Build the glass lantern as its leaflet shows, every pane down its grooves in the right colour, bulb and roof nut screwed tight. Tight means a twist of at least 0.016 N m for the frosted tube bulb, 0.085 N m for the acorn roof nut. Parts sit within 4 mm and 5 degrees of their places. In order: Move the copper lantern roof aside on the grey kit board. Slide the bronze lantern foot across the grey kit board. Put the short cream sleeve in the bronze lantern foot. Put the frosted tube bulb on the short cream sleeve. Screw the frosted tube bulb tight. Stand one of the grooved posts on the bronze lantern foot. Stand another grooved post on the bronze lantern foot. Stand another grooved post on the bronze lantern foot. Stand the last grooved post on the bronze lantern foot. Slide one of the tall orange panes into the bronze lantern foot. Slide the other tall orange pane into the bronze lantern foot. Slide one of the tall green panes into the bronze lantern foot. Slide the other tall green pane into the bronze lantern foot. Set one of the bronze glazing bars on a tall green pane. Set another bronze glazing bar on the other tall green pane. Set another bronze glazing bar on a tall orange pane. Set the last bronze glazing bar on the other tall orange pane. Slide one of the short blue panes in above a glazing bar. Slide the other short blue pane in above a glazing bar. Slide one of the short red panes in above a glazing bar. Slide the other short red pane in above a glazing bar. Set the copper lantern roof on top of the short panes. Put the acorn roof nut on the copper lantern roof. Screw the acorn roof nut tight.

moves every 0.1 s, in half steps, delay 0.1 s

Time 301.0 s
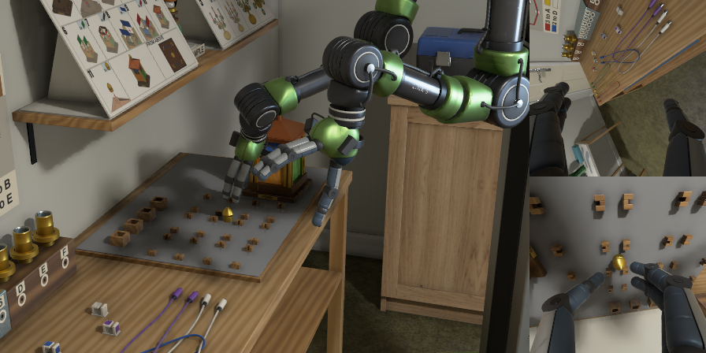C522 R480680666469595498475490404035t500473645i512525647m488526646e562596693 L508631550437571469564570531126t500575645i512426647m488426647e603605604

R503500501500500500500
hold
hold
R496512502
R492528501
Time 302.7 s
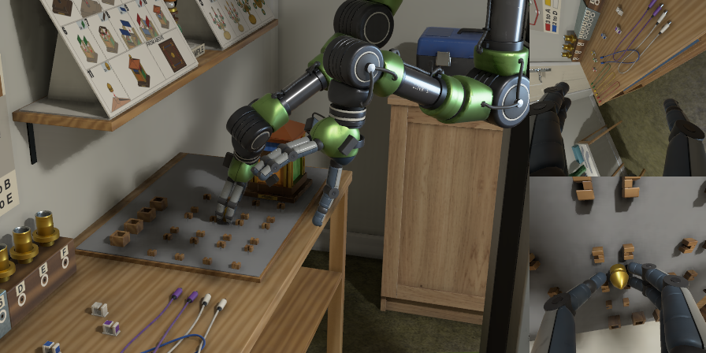C522 R476691665469595498475490404029t500476645i512521647m488522646e551589686 L508631550437571469564571531126t500575645i512426647m488426647e603605604

Rt500504500i500495500m500496500
Rt500505500i500495500m500496500
Rt500505500i500495500m500496500
Rt500505500i500495500m500496500
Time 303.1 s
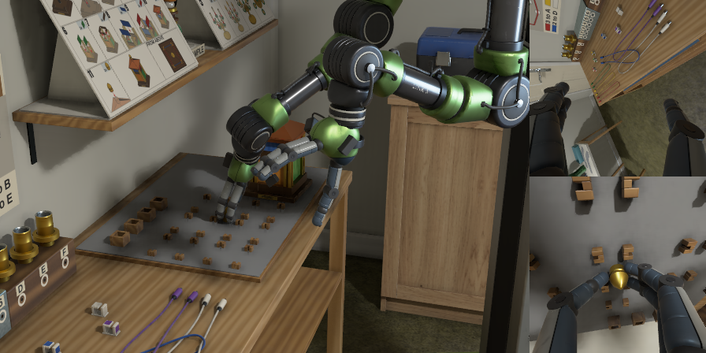C522 R476691665469595498475490404021t500479645i512516647m488518646e551589686 L508631550437571469564571531126t500575645i512426647m488426647e603605604

Rt500499500i500500499m500496500
Rt500502499i500497499m500499500
Rt500506498i500495498m500497499
hold
Rt500505499i500496499
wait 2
R501484502i500495499
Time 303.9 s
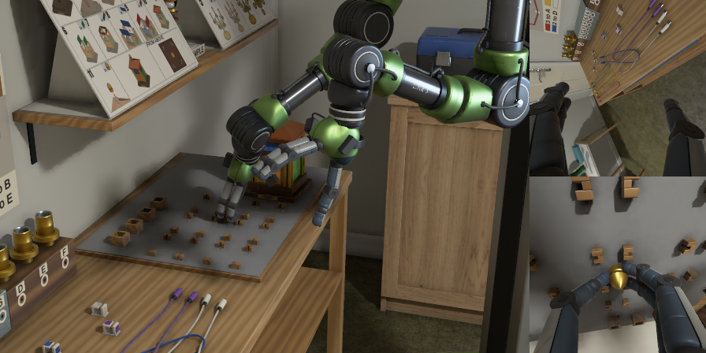C522 R476691665469595498475490404016t500482645i512515647m488516647e551589686 L508631550437571469564571531126t500575645i512426647m488426647e603605604

R500468504500498500500t500505498
R496452517500488500500i500495498
R491442534500474500500m500497498
R484434559498456501500m500496498
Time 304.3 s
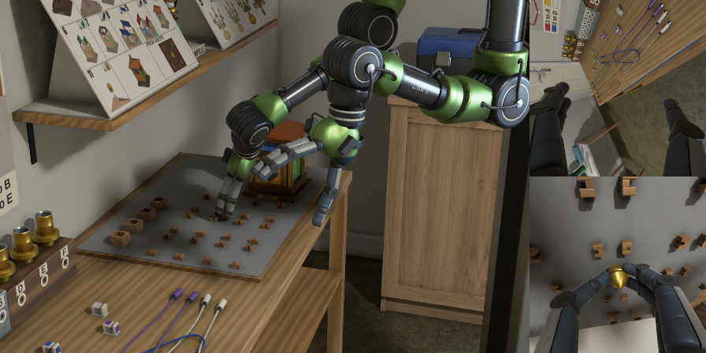C522 R475687666470595497477490403016t500482645i512514647m488516647e554592689 L508631550437571469564570531126t500575645i512426647m488426647e603605604

R477432578498442501500t500506498i500494498
R478440579501442502500
R479452568501450502500
R488470542501468502500
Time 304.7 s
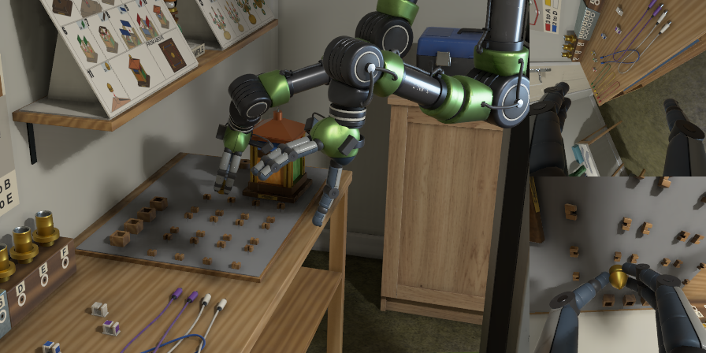C522 R472677676472595488505489401016t500482645i512514647m488516646e565599699 L508631550437571469564571531126t500575645i512426647m488426647e603605604

hold
hold
R501498502
hold
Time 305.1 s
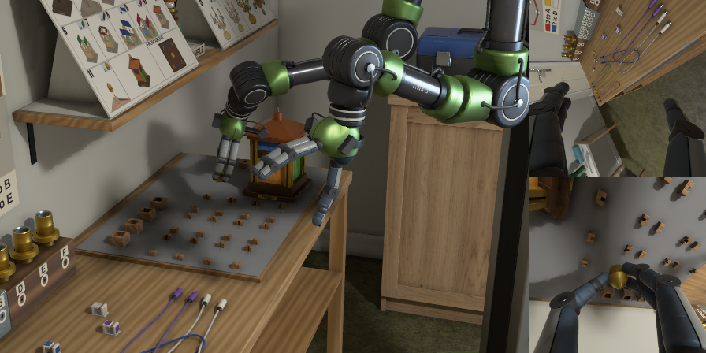C522 R470673681474595484519489402016t500482645i512514647m488516646e568600703 L508631550437571469564571531126t500575645i512426647m488426647e603605604

hold
R501494502 L503494501
R501482502e497484499 L503482501e500484500
R503464501e497466499 L503464501e499466498
R503446501e500450500 L503446501e497452499
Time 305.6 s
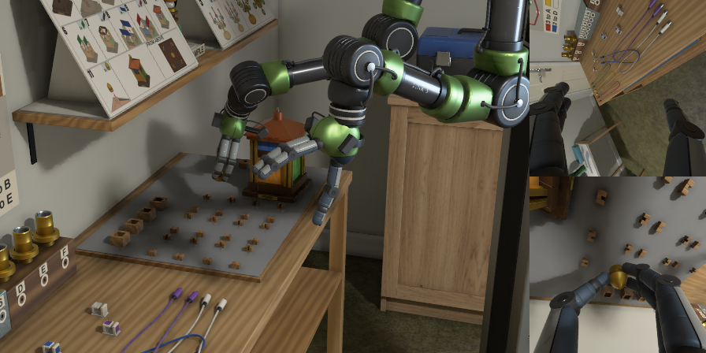C522 R470673682473595484519489402016t500482645i512514647m488516646e568600703 L508630550437571469564570531126t500575645i512426647m488426647e603605604

R503434501e500446500 L503434501e495446498
R503434501e500446500 L503434501e497446497
R503440501e497446499 L501440502e497446497
R503446501i500498499m500494498e497446499 L501448502e499446498
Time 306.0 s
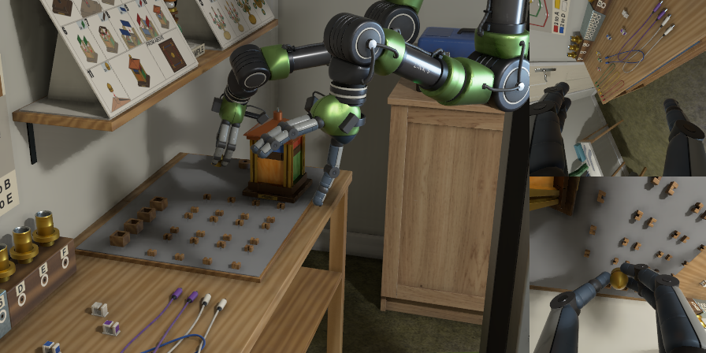C522 R470663681473595484519489402014t500483645i512512646m488517646e568591703 L508621550437571469563571531126t500575645i512426647m488426647e602597604

R501450502e497446499 L501450502e500446500
R501458502e495444498 L503458501e503446501
R501472502e495460498 L503472501e503462501
hold
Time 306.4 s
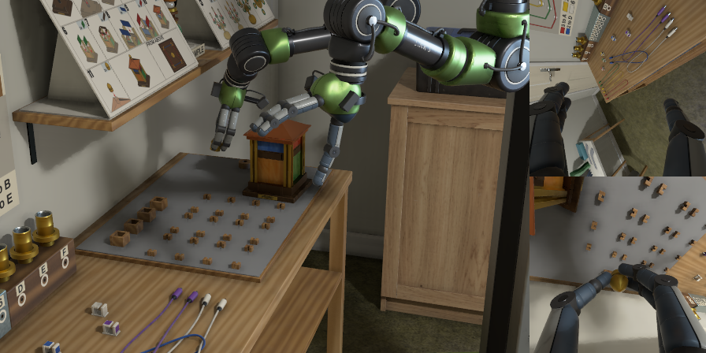C522 R470654682473595484519489402013t500483645i512509645m488517646e568582703 L508612550437571469564571531126t500575645i512426647m488426647e603588604

R503496501
hold
hold
B497500500
B488503500
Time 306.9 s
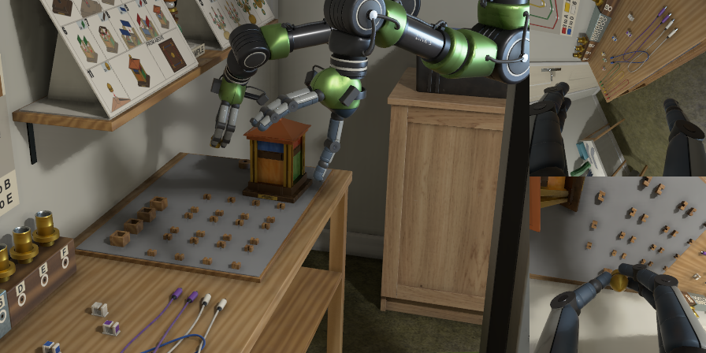C522 R470653682474595484519489402013t500483645i512510645m488517646e568580703 L508611550437571469564570531126t500575645i512426647m488426647e603585604

B474506500
B461509500
R514490498t500503499i500499500m500493498 B451511501
R513492499501500502500 B444512501
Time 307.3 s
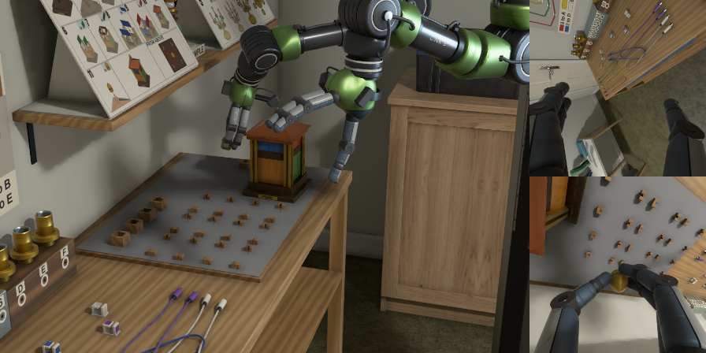C522 R479654680474595484519489402013t500483645i512510645m488517646e579580701 L517611548437571469564570531126t500575645i512426647m488426647e614585603

B442513501
R498500501 B446512501
B453511501
B462508500
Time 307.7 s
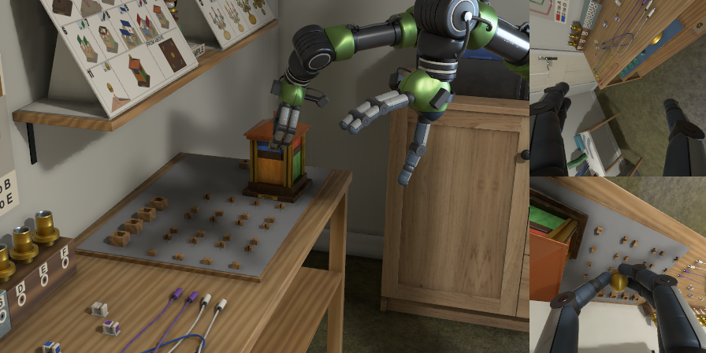C522 R507652675473595485519490402013t500483645i512509645m488517646e603580696 L545610543436571469563571532126t500575645i512426647m488426647e638585598

B475506500
L495500504 B489502500
hold
hold
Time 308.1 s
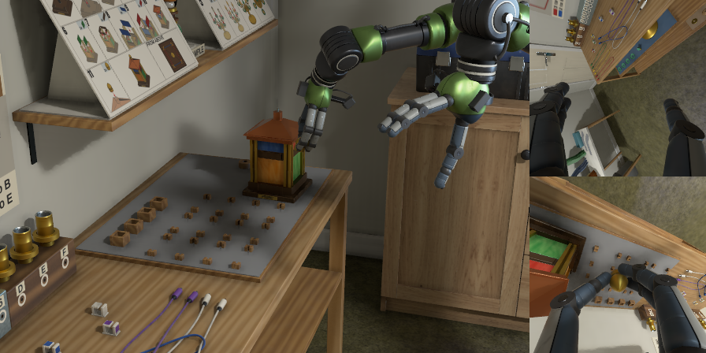C522 R518652672473595485519490402013t500483645i512509645m488517646e614580694 L557610541436571469563571532126t500575645i512426647m488426647e650585596

hold
hold
hold
hold
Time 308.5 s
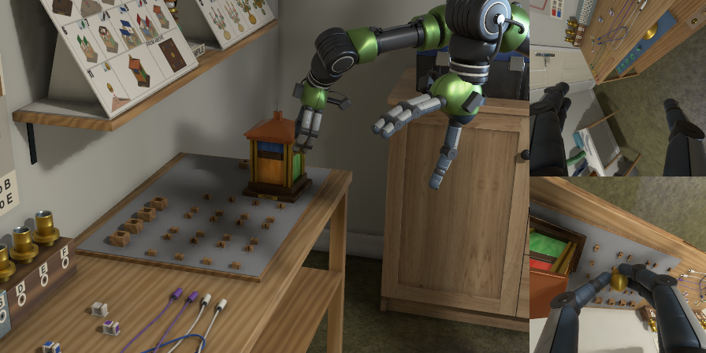C522 R516653673474595484519489402013t500483645i512509645m488517646e614580694 L554611541437571469564570532126t500575645i512426647m488426647e650585596

hold
hold
hold
hold
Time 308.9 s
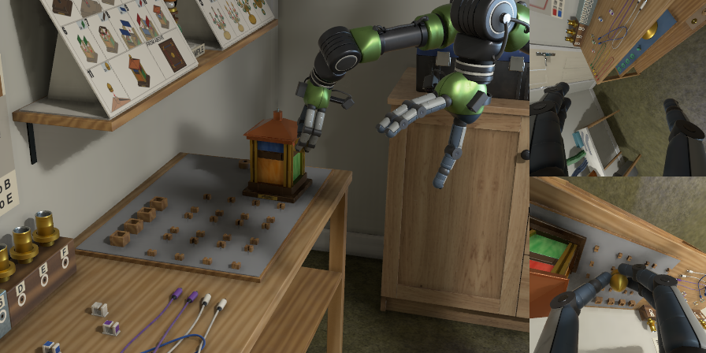C522 R517653673473595485519490402013t500483645i512509645m488517646e614580694 L556611541437571469563571532126t500575645i512426647m488426647e650585596

hold
hold
R496490517500488500500
R489480535500474500500
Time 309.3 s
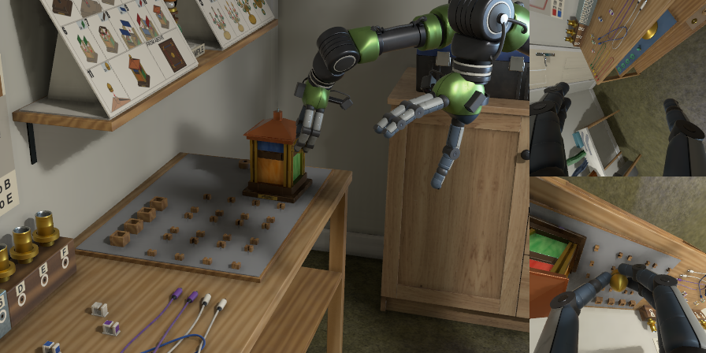C522 R517653673473595484519489402013t500483645i512509645m488517646e614580694 L555611541437571469563571532126t500575645i512426647m488426647e650585596

R480468559500456500500
R474458576500442500500
R470450591500430500500
R467444601501424502500
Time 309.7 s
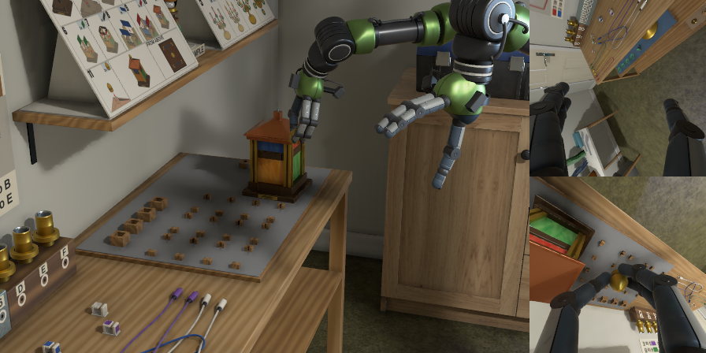C522 R514649680478595479540489409013t500483645i512509645m488517646e616581698 L555611541437571469563571532126t500575645i512426647m488426647e650585596

R467442606499420503500
R465444606500420504500
R467450599502424504500
R470462587502432504500
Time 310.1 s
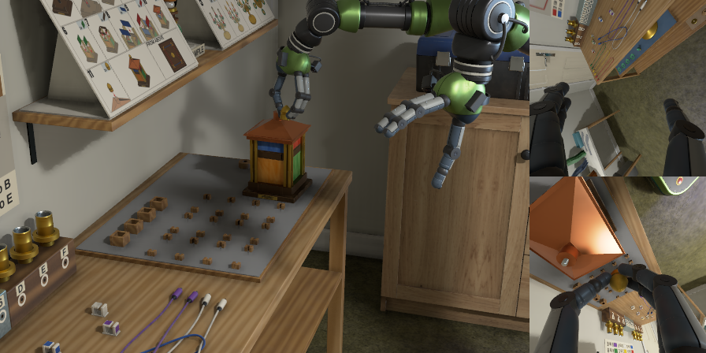C522 R509640697490595471575488435013t500483645i512509645m488517646e614580704 L555611541437571469563571532126t500575645i512426647m488426647e650585596

R477480569501448502500
R484494548501462502500
R492500527501478502500m500492498
hold
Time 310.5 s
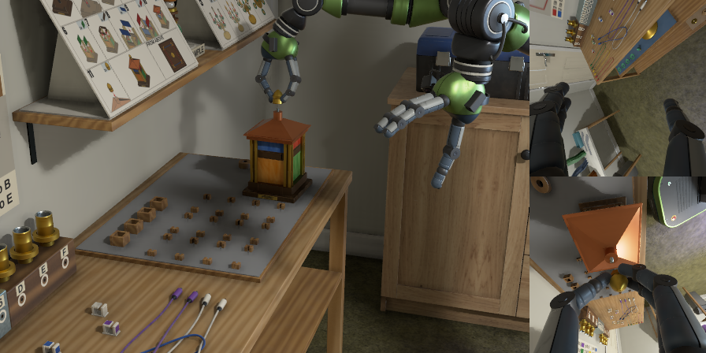C522 R504636709499595469593489464013t500483645i512509645m488517646e607578710 L555611541437571469563571532126t500575645i512426647m488426647e650585596

hold
hold
hold
hold
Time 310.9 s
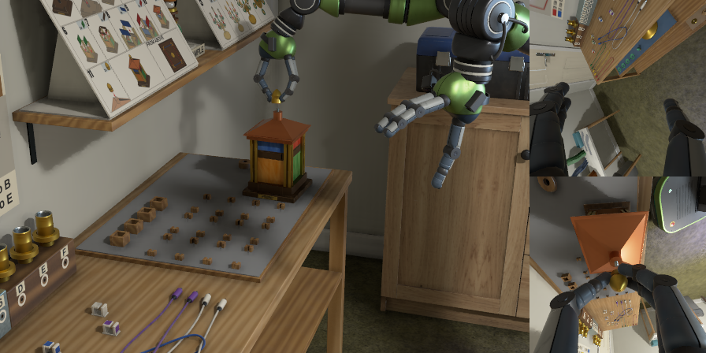C522 R504636711500595469594490468013t500483645i512509645m488517647e606577710 L555611541437571469563571532126t500575645i512426647m488426647e650585596

hold
R504500500507500521500
R509500501513500540500
R513498501519500553500
R513494499518500551500
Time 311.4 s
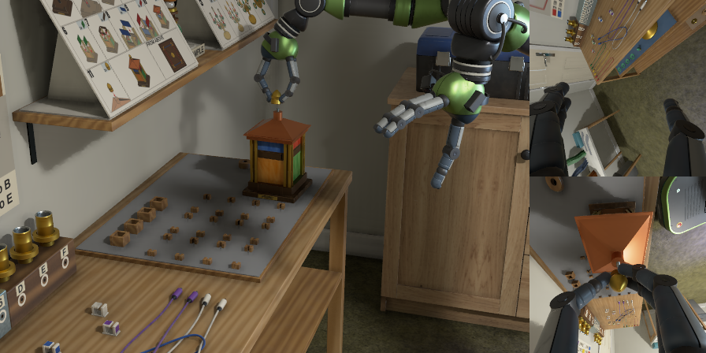C522 R504636711491596473595500468013t500483645i512509645m488516647e612579709 L555611541437571469564570532126t500575645i512426647m488426647e650585596

R511494500513500536500
R504496498506500519500
R500500500
hold
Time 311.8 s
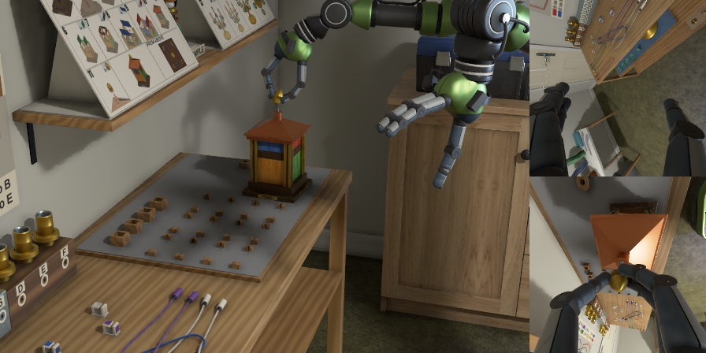C522 R505636711469593481592524469013t500483645i512509645m488517647e624583707 L556611541437571469563571532126t500575645i512426647m488426647e650585596

hold
hold
R503498501511500504500
R503498501518500507500
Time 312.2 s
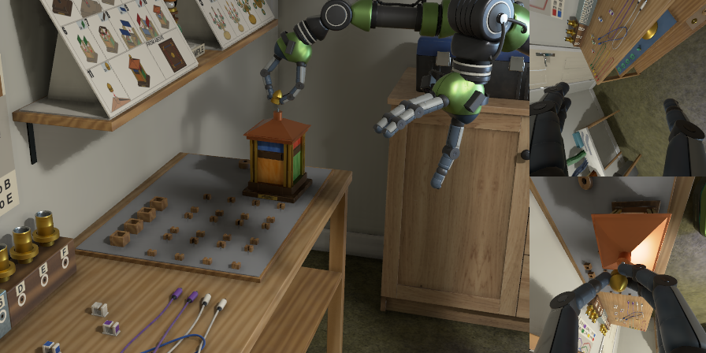C522 R504636711468593481592525469013t500483645i512509645m488517647e624583707 L555611541437571469564571532126t500575645i512426647m488426647e650585596

R501500502524500509500
R501500502523500508500
hold
R502500499508500503500
